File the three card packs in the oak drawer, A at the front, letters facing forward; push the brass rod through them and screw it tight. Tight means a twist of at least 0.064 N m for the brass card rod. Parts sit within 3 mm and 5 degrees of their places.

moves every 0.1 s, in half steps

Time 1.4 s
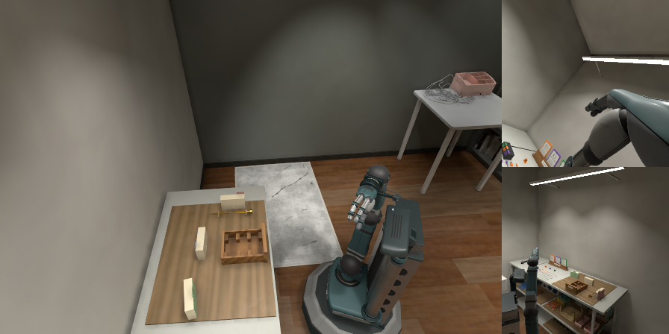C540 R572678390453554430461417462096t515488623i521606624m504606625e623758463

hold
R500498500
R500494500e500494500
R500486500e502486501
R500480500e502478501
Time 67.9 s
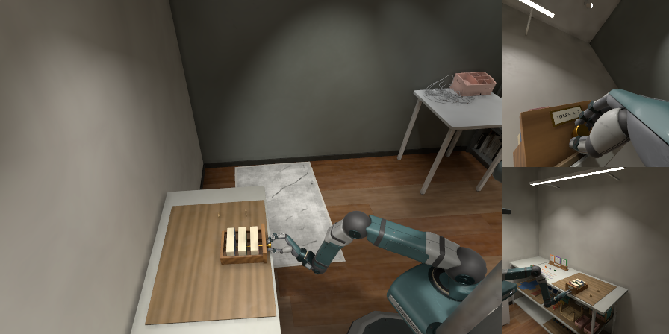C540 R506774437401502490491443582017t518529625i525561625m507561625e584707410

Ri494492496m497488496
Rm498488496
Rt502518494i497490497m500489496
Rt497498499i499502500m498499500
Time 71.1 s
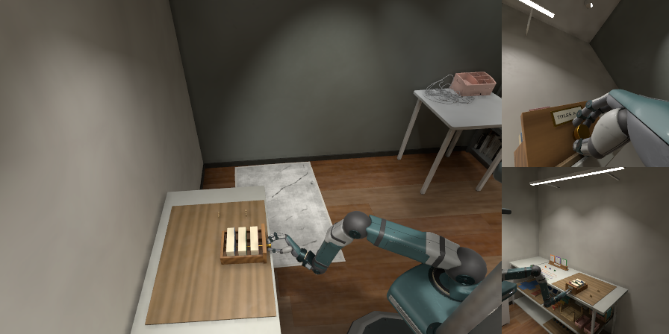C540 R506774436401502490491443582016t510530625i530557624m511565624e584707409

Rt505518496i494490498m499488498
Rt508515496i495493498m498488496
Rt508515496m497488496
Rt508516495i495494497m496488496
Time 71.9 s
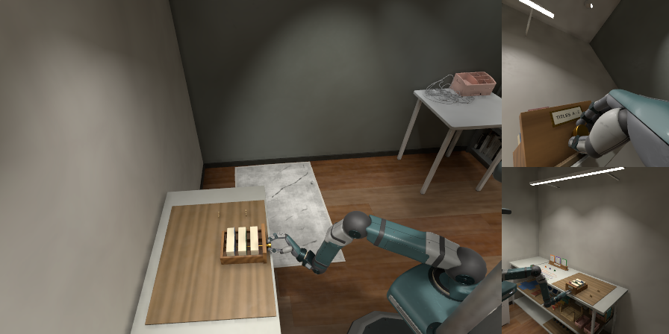C540 R506774437400502490491443582016t520529625i522562625m505559625e584707410

Ri496491497
Rt501519494m499489496
Rt497498500i499503500m497500500
Rt496495500i500505500m496502501
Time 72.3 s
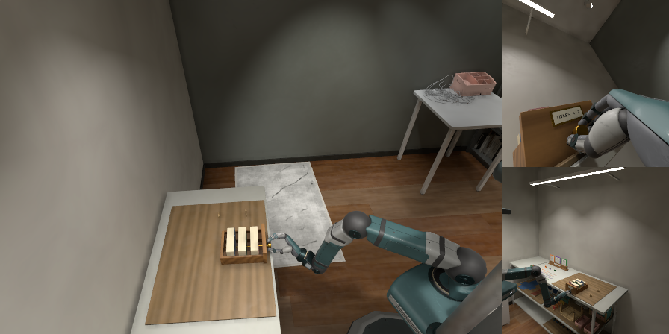C540 R506774437400502490491443582018t522529625i519565625m501557624e584707410

Rt495495500i502504500m497503501
Rt492497500i506501500m501505500
Rt489500500i509497500m506507500
Rt487503500i510494500m510507500
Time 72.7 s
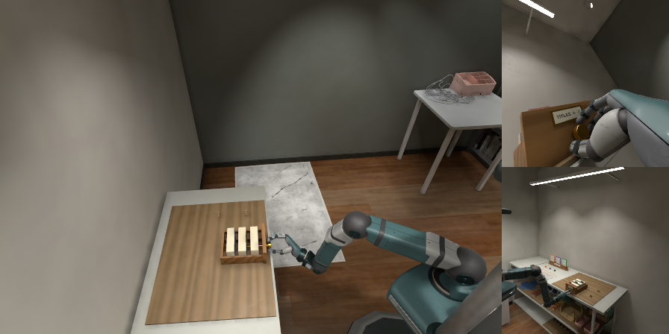C540 R506774437401502490491443582024t513526625i527565625m504564625e584707409

Rt490504500i507493500m509504500
Rt496508499i501492499m505498499
R499502502t501514497i495490498m501491498
Rt505518496i493489497m499488497
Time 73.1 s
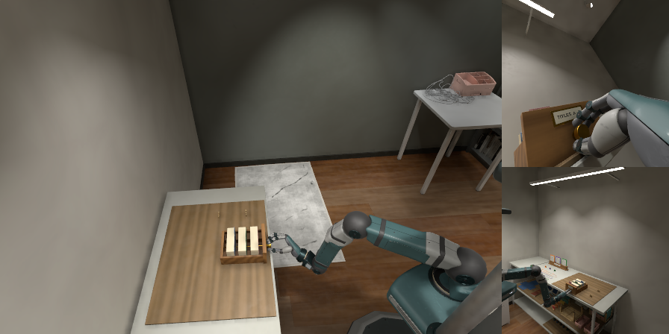C540 R506774436401502490491443582015t510530625i529557625m511565625e584707409

Rt508515497i495493498m498487496
Rt508515496i495494498m497488496
Rt508516495i495494497m496488495
Ri495494497m495488496
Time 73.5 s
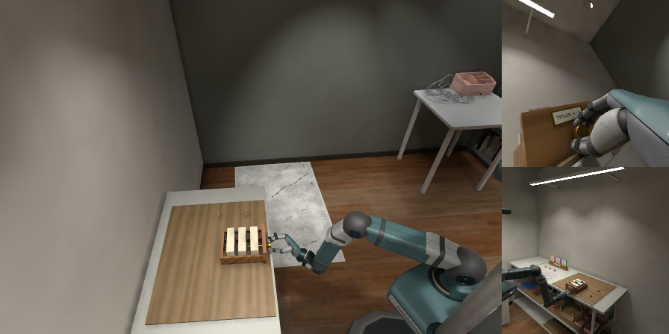C540 R506774437401502490491443582016t514529625i527558625m510563625e584707409

Rt507518494i494493497m495488496
Rt506518494i494493497m496488496
Rt505518494i494492497m497488496
Rt504519494m498488496
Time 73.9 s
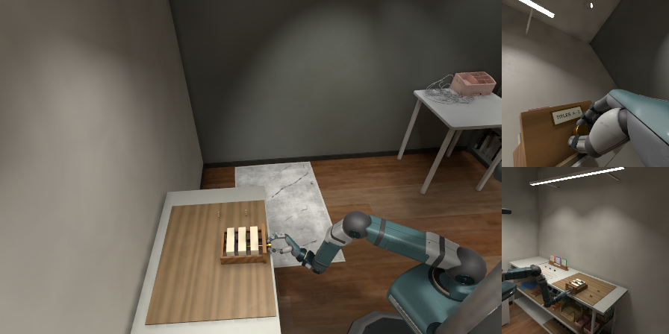C540 R506774437401502490491443582016t521530625i521562626m504559625e584707409

Ri497491497m499488496
Rt497499499i499502499m498499500
Rt496496499i500505499m497502500
Rt496495500m497503500
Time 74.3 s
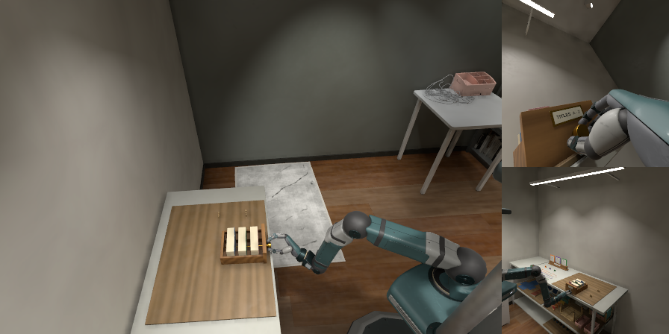C540 R506774437401502490491443582020t520527624i520566625m501559625e584707409

Rt494497500i504502500m499504500
Rt491499500i508498501m504506500
Rt488502500i510495501m509507500
Rt489503500i509493500m510506500
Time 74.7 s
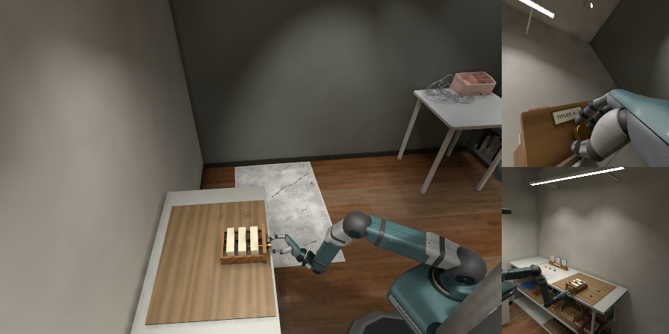C540 R506774437401502490491443582023t511527625i529564626m506566625e584707409

Rt494506499i503493499m506500499
Rt499512498i497491498m502493498
Rt504517496i493489497m499489497
Rt508515497i494492498m498487497
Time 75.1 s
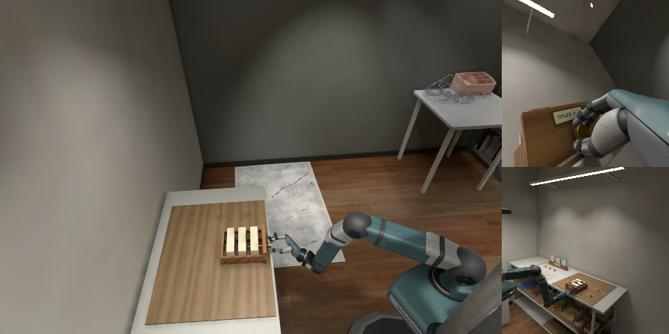C540 R506774436401502490491443582015t510530625i529557625m511564625e584707409

hold
Rt508516496i495494498m497488496
Rt507517495i495493497m496489496
Ri495493497m496489496
